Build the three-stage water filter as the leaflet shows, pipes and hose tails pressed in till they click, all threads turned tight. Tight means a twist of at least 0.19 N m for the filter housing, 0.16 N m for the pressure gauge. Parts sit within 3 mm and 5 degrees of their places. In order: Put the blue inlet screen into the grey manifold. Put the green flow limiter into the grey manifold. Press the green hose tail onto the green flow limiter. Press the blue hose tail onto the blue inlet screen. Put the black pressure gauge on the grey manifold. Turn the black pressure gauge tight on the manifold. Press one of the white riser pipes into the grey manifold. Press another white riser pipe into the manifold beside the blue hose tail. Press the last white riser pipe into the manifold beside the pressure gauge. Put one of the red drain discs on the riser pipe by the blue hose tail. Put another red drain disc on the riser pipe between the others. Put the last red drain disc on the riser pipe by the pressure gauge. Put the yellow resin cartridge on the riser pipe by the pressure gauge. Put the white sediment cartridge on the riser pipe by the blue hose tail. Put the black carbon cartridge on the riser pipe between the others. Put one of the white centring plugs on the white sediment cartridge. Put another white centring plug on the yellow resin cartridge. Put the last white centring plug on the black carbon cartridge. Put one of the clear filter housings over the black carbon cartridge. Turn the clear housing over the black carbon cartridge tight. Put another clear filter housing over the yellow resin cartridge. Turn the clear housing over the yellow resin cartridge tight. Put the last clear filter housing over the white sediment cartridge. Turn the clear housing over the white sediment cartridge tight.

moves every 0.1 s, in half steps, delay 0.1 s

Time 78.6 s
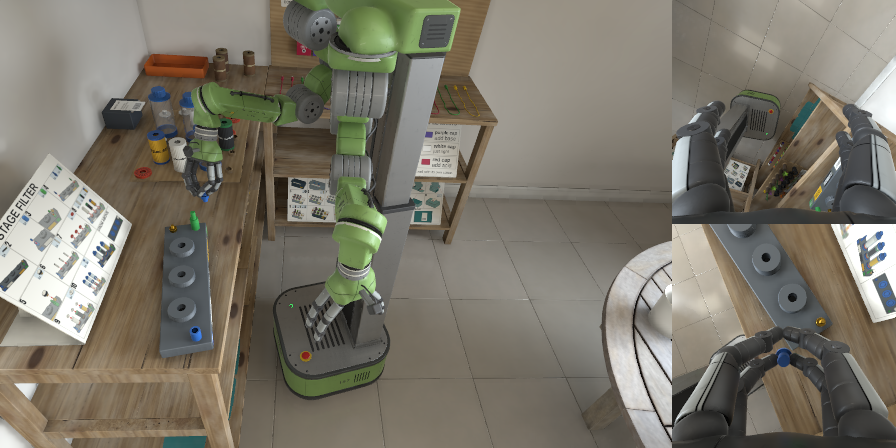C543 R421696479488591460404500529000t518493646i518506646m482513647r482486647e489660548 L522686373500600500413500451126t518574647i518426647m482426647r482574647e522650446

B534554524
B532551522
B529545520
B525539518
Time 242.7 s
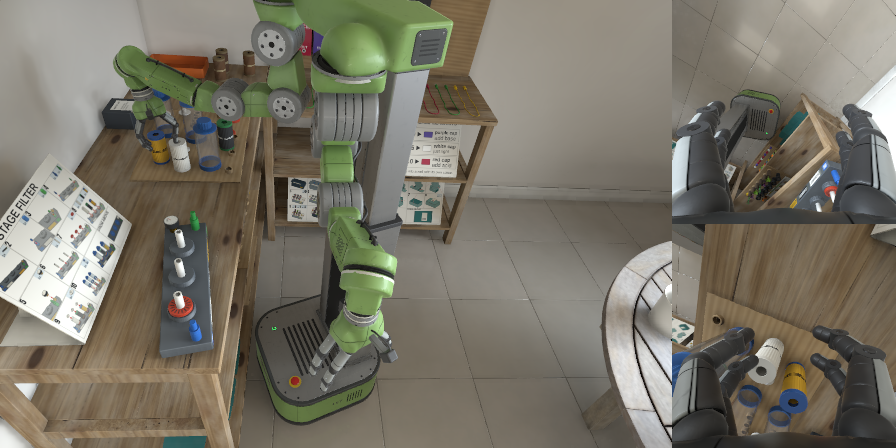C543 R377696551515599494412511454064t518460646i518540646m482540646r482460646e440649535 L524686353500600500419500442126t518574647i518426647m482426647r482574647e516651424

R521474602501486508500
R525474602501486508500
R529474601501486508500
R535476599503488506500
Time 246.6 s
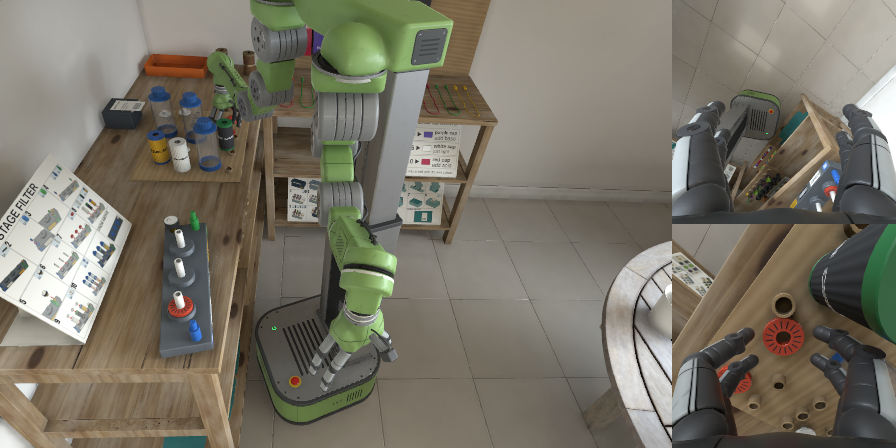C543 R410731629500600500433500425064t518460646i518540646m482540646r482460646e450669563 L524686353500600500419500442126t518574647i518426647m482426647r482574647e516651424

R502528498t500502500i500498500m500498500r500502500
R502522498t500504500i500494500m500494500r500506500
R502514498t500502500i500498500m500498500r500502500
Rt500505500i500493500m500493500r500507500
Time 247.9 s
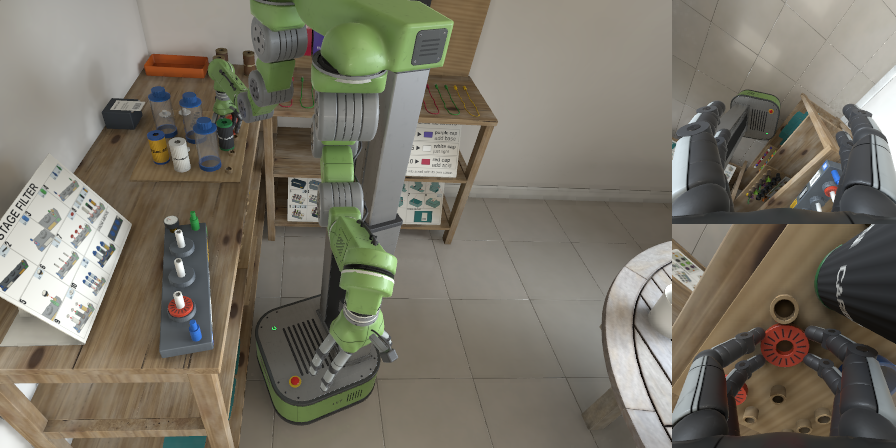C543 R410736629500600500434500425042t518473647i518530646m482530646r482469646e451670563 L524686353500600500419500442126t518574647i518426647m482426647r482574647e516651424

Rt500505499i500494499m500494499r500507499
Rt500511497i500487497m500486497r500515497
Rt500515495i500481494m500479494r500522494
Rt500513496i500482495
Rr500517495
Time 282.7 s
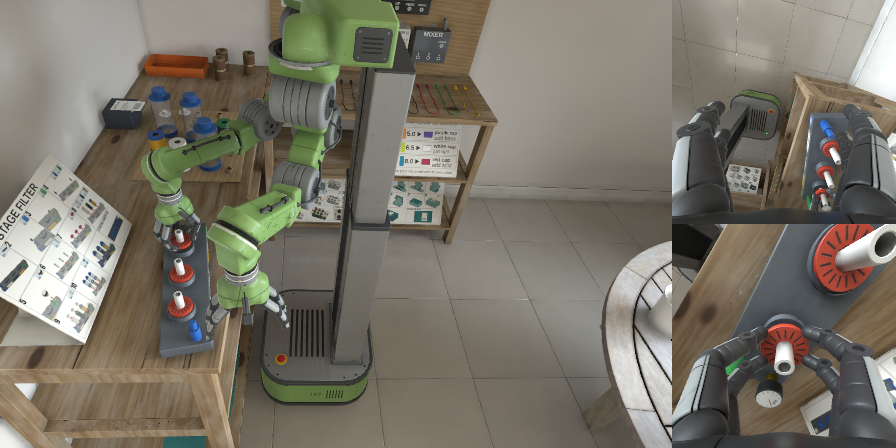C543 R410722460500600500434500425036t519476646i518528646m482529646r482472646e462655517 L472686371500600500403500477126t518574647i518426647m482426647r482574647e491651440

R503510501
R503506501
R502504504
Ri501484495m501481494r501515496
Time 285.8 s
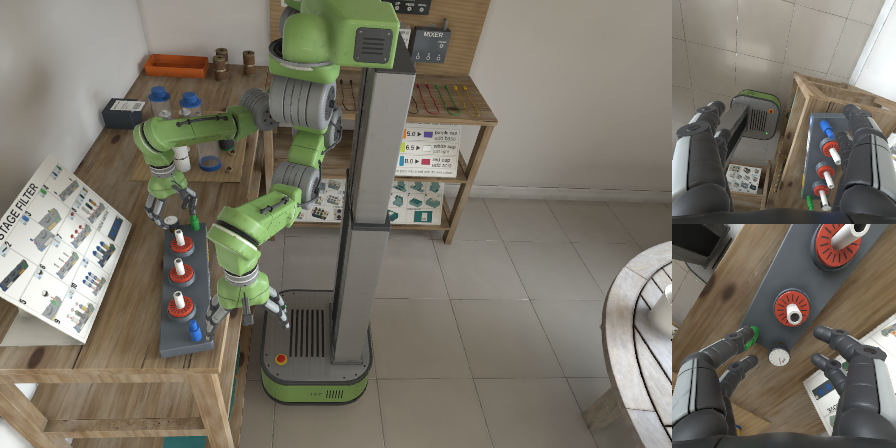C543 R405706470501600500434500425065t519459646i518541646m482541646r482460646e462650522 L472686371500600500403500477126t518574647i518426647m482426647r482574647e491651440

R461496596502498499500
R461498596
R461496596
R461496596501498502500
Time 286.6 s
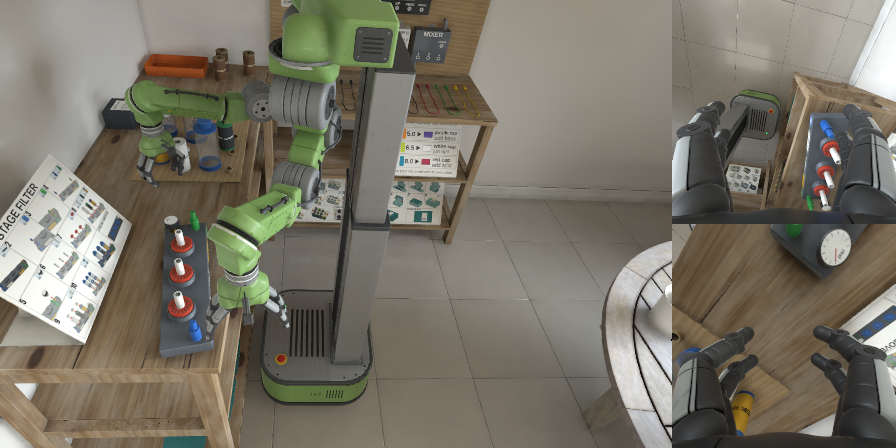C543 R386704512501600500436501423065t519459646i518541646m482541646r482460646e458652537 L472686371500600500403500477126t518574647i518426647m482426647r482574647e491651440

R461496596501498502500
R461496596
R461496596501498502500e468504529
R462494598e464502531
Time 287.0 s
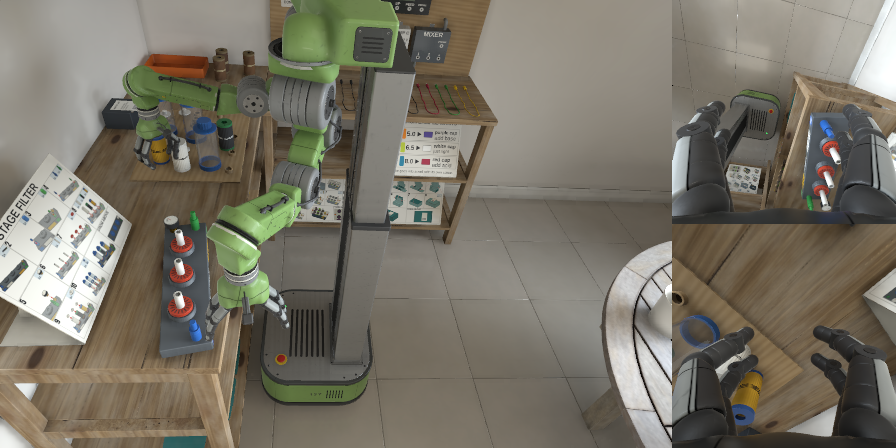C543 R376704536502600499437500422065t519459646i518541646m482541646r482460646e450652545 L472686371500600500403500477126t518574647i518426647m482426647r482574647e491651440

R462492598501498502500
R462492598
R463490595501498502500
R466492589501496502500
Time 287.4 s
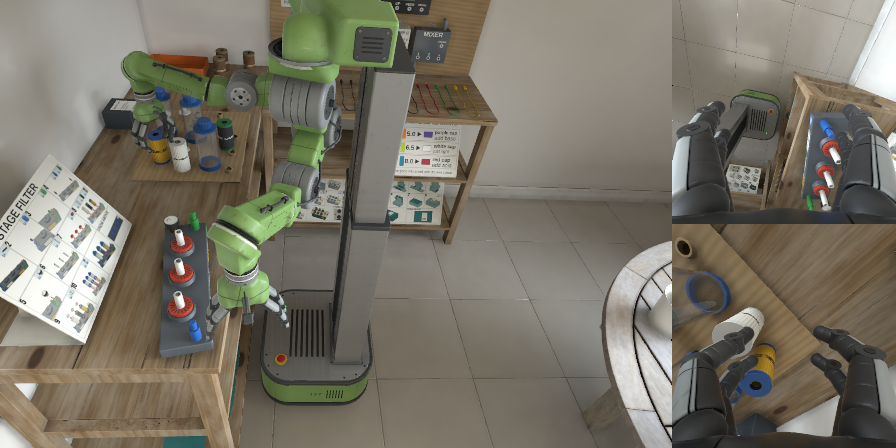C543 R368703555502600499439500421065t519459646i518541646m482541646r482460646e444650551 L472686371500600500403500477126t518574647i518426647m482426647r482574647e491651440

R469494581
R474496566
R482500551502498504500
R489504531
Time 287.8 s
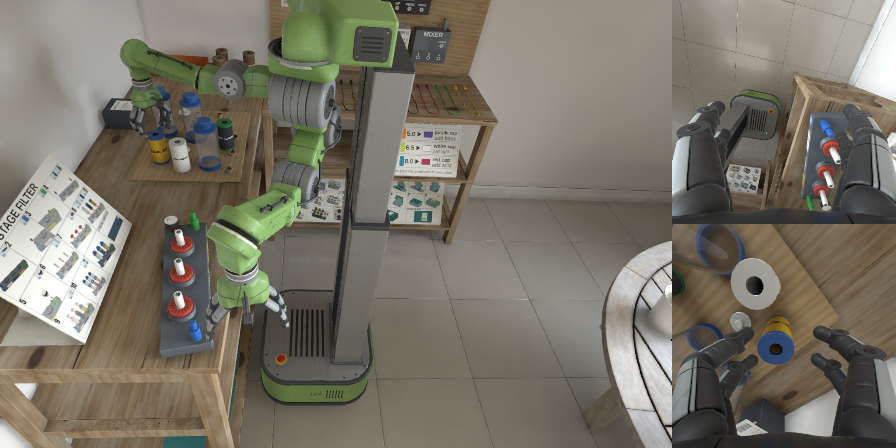C543 R360702574501600499440500420065t519459646i518541646m482541646r482460646e435647560 L472686371500600500403500477126t518574647i518426647m482426647r482574647e491651440

R496506514
R499504503
R500502500
hold
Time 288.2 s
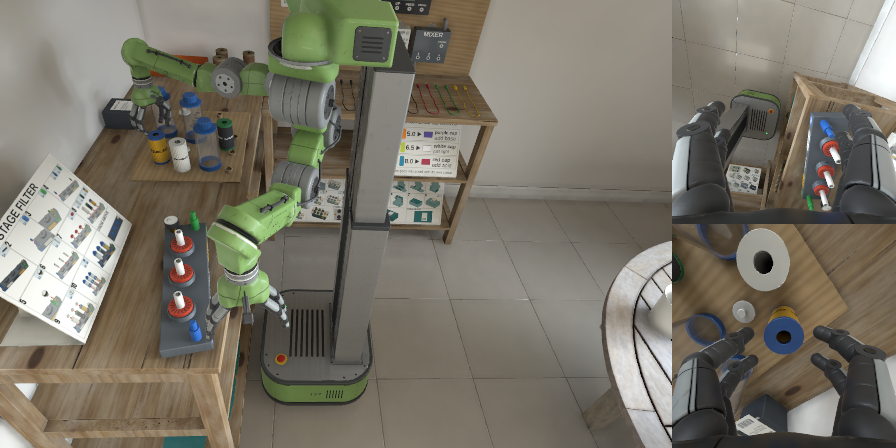C543 R359703577500600499441500420065t519459646i518541646m482541646r482460646e434647561 L472686371500600500403500477126t518574647i518426647m482426647r482574647e491651440

R503500501
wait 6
R502498499
hold
hold
hold
R503508501
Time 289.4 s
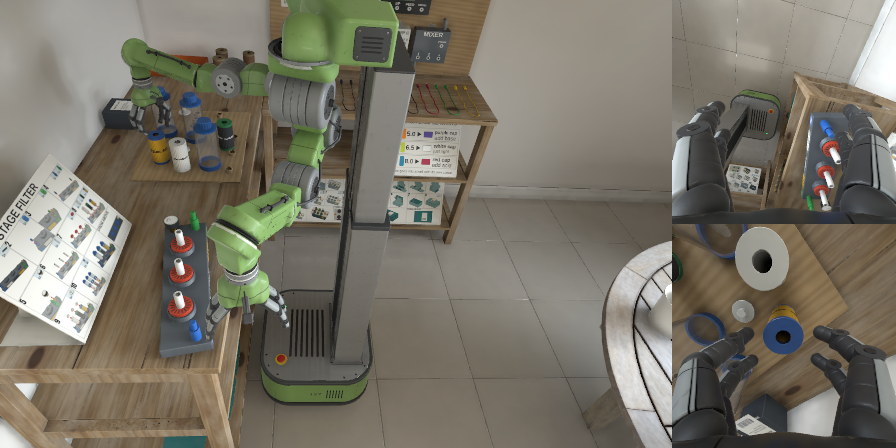C543 R359703577500600500441500420065t519459646i518541646m482541646r482460646e434647561 L472686371500600500403500477126t518574647i518426647m482426647r482574647e491651440

R503516501
R503526501
R502534499
R502532499
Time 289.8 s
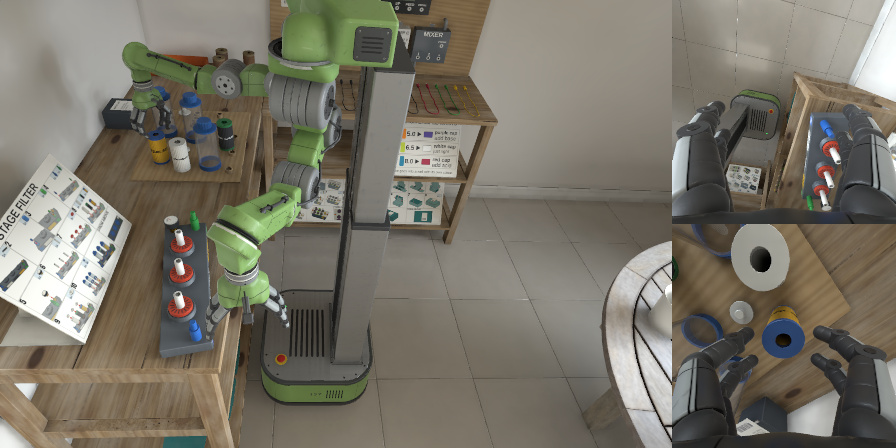C543 R359707577500600500441500419065t519459646i518541646m482541646r482460646e434648561 L472686371500600500403500477126t518574647i518426647m482426647r482574647e491651440

R503524501t500501500i500499500m500499500r500501500
R503516501t500505500i500493500m500493500r500507500
R503512501t500501500i500498500m500498500r500501500
hold
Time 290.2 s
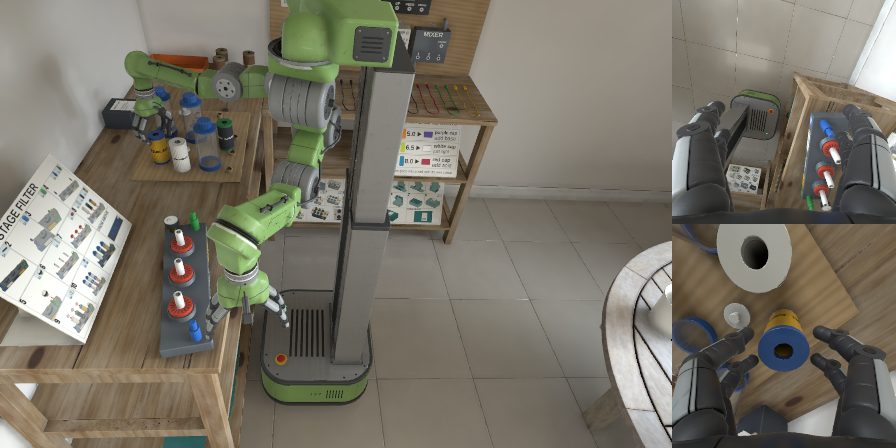C543 R359713577500600500441500420060t519462646i518538646m482538646r482463646e434651561 L472686371500600500403500477126t518574647i518426647m482426647r482574647e491651440

hold
R502498499t500503500i500497500m500497500r500503500
Rt500509500i500491500m500491500r500509500
Rt500512500i500488500m500488500r500512500
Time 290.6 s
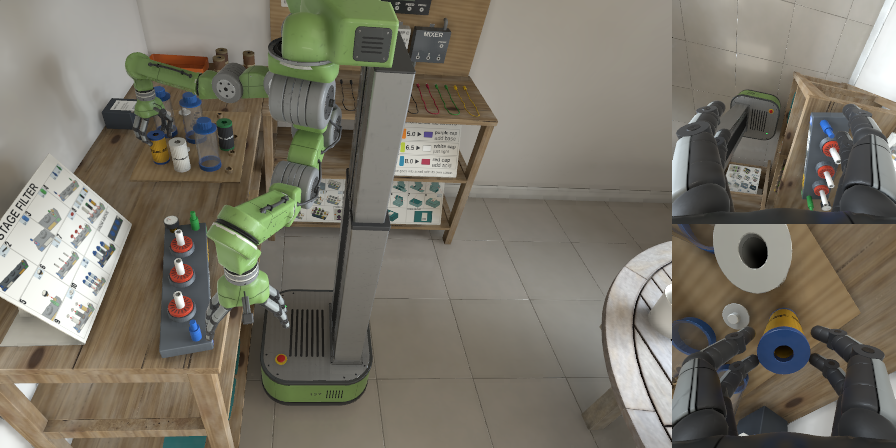C543 R359714577500600500441500420060t519461646i518538646m482538646r482462646e434651561 L472686371500600500403500477126t518574647i518426647m482426647r482574647e491651440

Rt500502500i500497500m500497500r500503500
Rt500506499i500491499m500490499r500509499
Rt500510497i500485496m500484496r500516496
Rt500514496i500480494m500480494r500520494
Ri500482495r500519495
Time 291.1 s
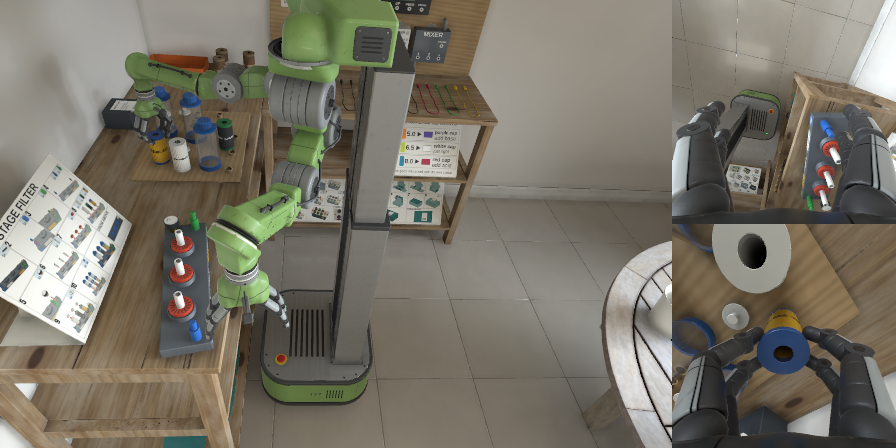C543 R359714577500600500441500420039t519472646i518527646m482528646r482471646e434651561 L472686371500600500403500477126t518574647i518426647m482426647r482574647e491651440

Rt499511497
hold
Ri500483495
R503496501
R502486499
R504472495
R506452478
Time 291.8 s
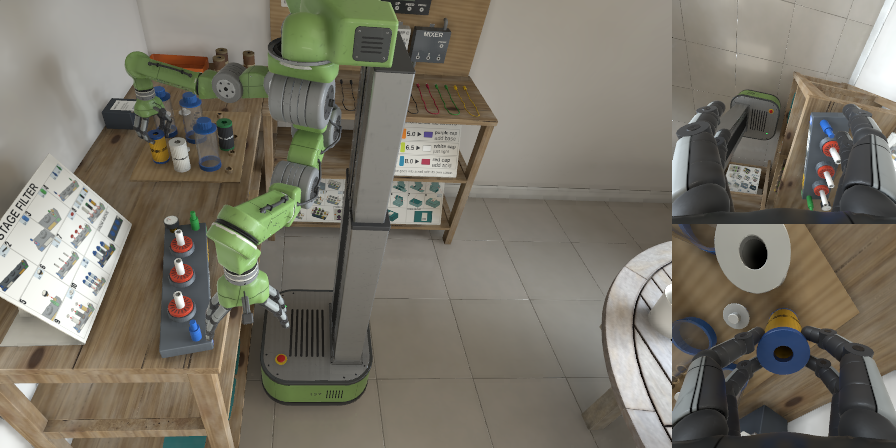C543 R359712577500600500441500420039t519472646i518527646m482528646r482471646e434651561 L472686371500600500403500477126t518574647i518426647m482426647r482574647e491651440

R508434459
R511426441
R516430425e510480467
R520436419
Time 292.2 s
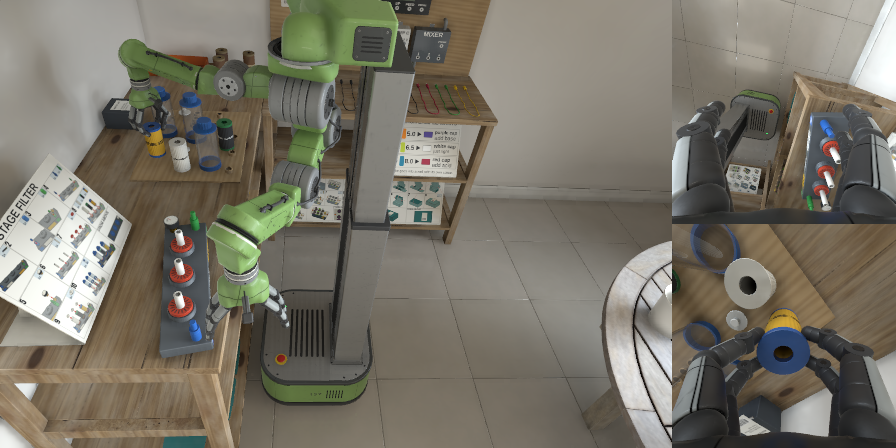C543 R361699567500600500441500420039t519472646i518527646m482528646r482471646e436647557 L472686371500600500403500477126t518574647i518426647m482426647r482574647e491651440

R522440415499498498500
R526448413
R529454411499498498500
R535460408499496498500
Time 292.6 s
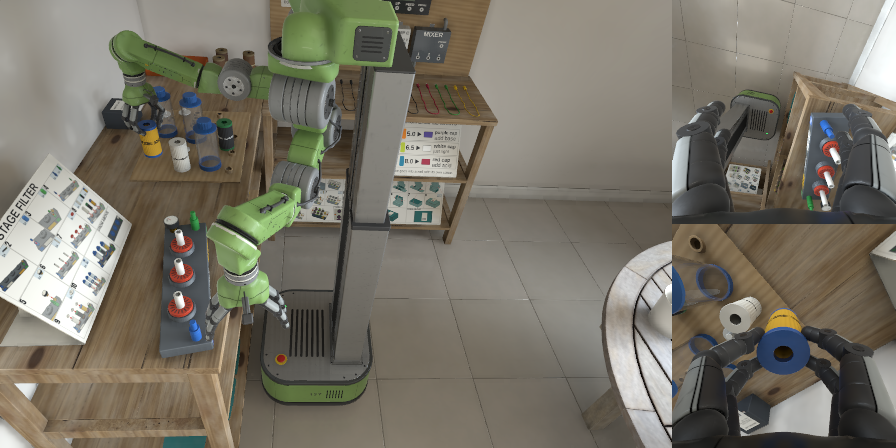C543 R365687548499600500441500419039t519472646i518527646m482528646r482471646e441643549 L472686371500600500403500477126t518574647i518426647m482426647r482574647e491651440

R537464409
R541472407499496498500
R543478406
R543484406e523492467
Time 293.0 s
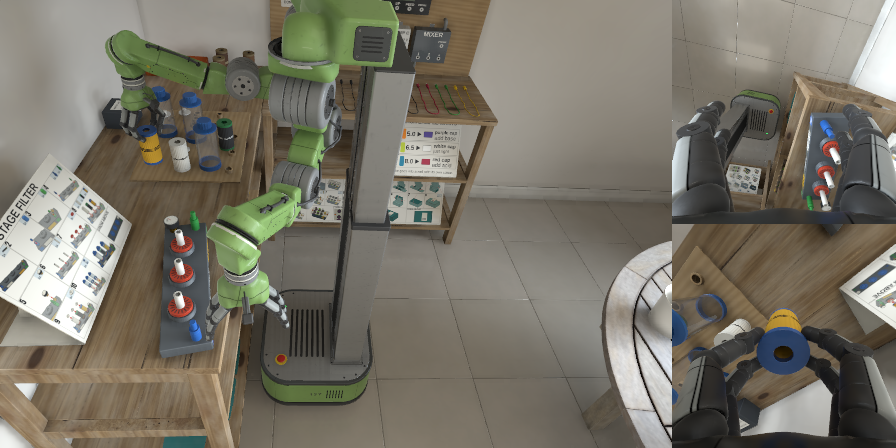C543 R375680526499600500444500417039t519472646i518527646m482528646r482471646e448637540 L472686371500600500403500477126t518574647i518426647m482426647r482574647e491651440

R543488408499498498500e521496468
R545492407e520500469
R547494406497498499500e520506469
R548500408
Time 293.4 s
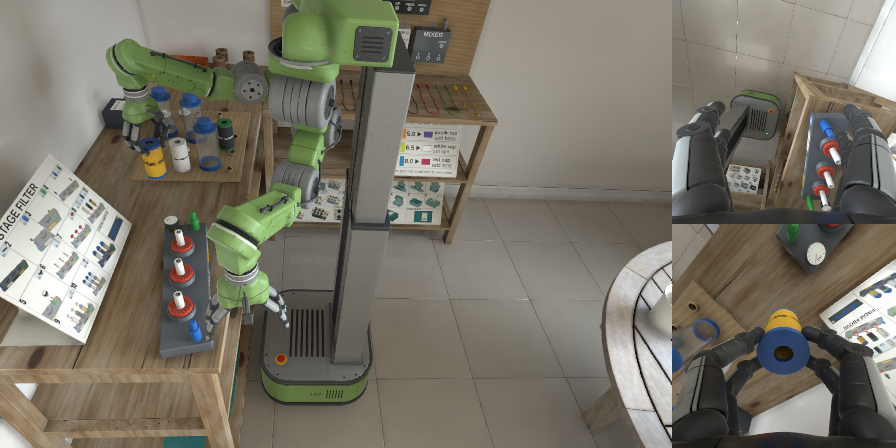C543 R384679505500600500445500417039t519472646i518527646m482528646r482471646e453638533 L472686371500600500403500477126t518574647i518426647m482426647r482574647e491651440

R549502410500498500500
R550504412500496500500
R550504412497494499500
R550504412497494499500
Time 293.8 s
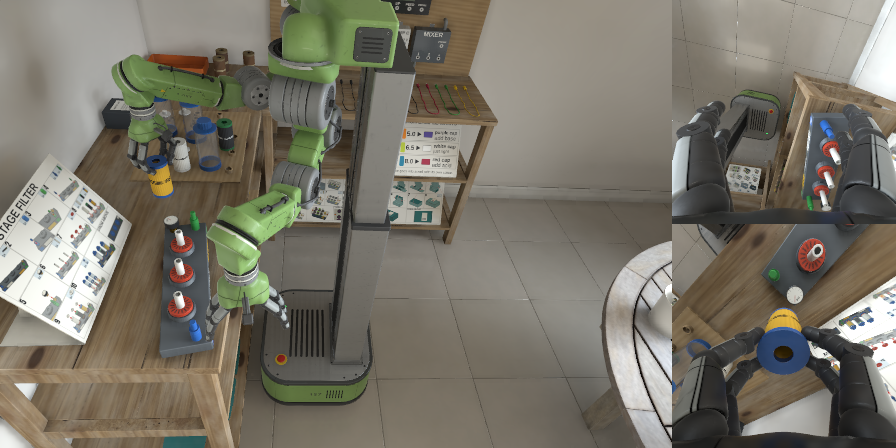C543 R394680487499600501447500416039t519472646i518527646m482528646r482471646e456638528 L472686371500600500403500477126t518574647i518426647m482426647r482574647e491651440

R551504413499492498500
R547504420499492498500
R543506429500492500500
R536508444498492501500
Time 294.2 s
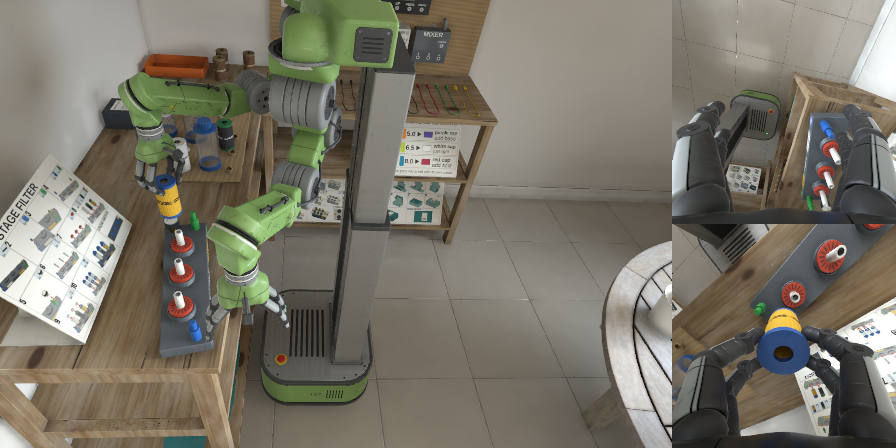C543 R404681469500600501451501413039t519472646i518527646m482528646r482471646e459637520 L472686371500600500403500477126t518574647i518426647m482426647r482574647e491651440

R529510457497494499500
R518510474497496499500
R509510491
R506508499
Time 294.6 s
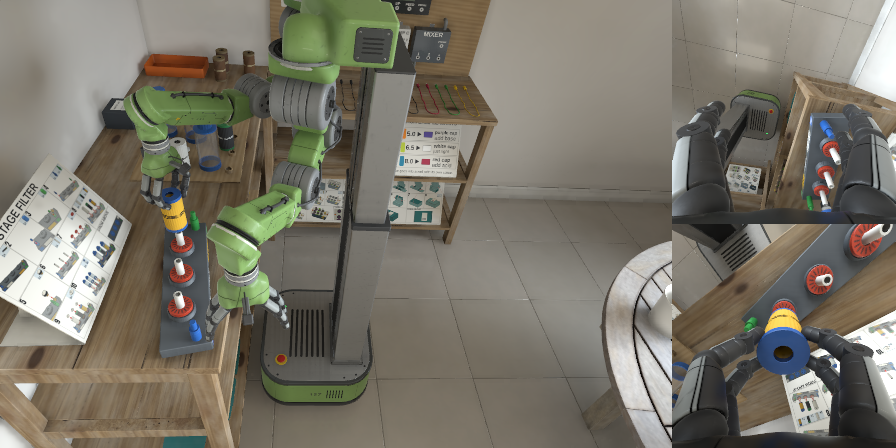C543 R409684460500600500455500411039t519472646i518527646m482528646r482471646e460637516 L472686371500600500403500477126t518574647i518426647m482426647r482574647e491651440

R504506503
R501502502
R501502502
hold
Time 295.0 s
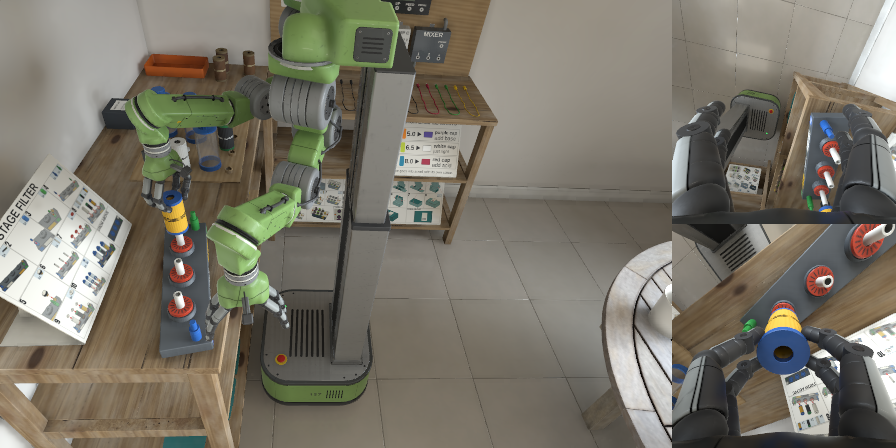C543 R409686460500600500455500411039t519472646i518527646m482528646r482471646e460638516 L472686371500600500403500477126t518574647i518426647m482426647r482574647e491651440

R504500503
hold
hold
R501498502
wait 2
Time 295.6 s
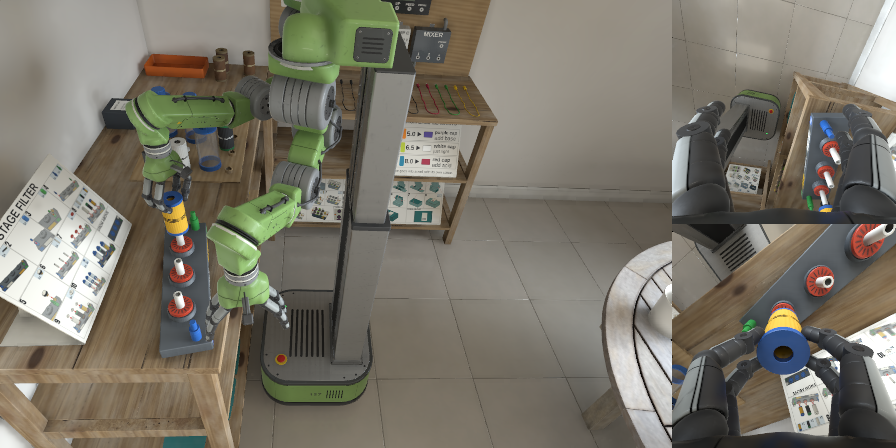C543 R409686460500600500455500411039t519472646i518527646m482528646r482471646e460639516 L472686371500600500403500477126t518574647i518426647m482426647r482574647e491651440

hold
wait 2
R503498505
hold
hold
